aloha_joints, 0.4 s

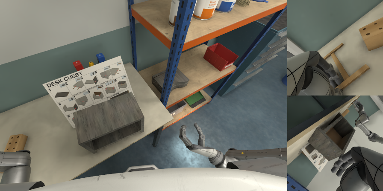R joints 11 67 -88 100 -124 -68 65, 335 -249 953, 98 10 17, -10 100 0, 46, tips 14 20 134, 25 82 135, 7 82 135, -12 82 131. L joints 42 78 -119 112 -142 65 12, 142 545 817, 0 0 -100, 42 -91 0, 8, tips 16 -36 135, 25 -60 136, 7 -59 135, -11 -56 132. Torso joints 887. Base. Head -5 56. Camera 124 -6 1574, 56 -5 -83, -9 -100 0
[0.732, 1.356, -2.072, 1.957, -2.486, 1.138, 0.216, 0.07, 0.016, -0.036, 0.135, 0.025, -0.060, 0.136, 0.007, -0.059, 0.135, -0.011, -0.056, 0.132, 0.193, 1.166, -1.533, 1.746, -2.172, -1.184, 1.138, 0.44, 0.014, 0.020, 0.134, 0.025, 0.082, 0.135, 0.007, 0.082, 0.135, -0.012, 0.082, 0.131, 0.887, 0.000, 0.000, 0.000, -0.089, 0.976]

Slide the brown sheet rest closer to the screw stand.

[0.768, 1.303, -2.046, 1.967, -2.441, 1.204, 0.195, 0.00, 0.016, -0.045, 0.132, 0.024, -0.055, 0.135, 0.006, -0.057, 0.134, -0.011, -0.054, 0.131, 0.192, 1.166, -1.533, 1.747, -2.173, -1.184, 1.137, 0.45, 0.014, 0.020, 0.134, 0.025, 0.082, 0.135, 0.007, 0.082, 0.135, -0.012, 0.082, 0.131, 0.887, 0.000, 0.000, 0.000, -0.088, 0.976]
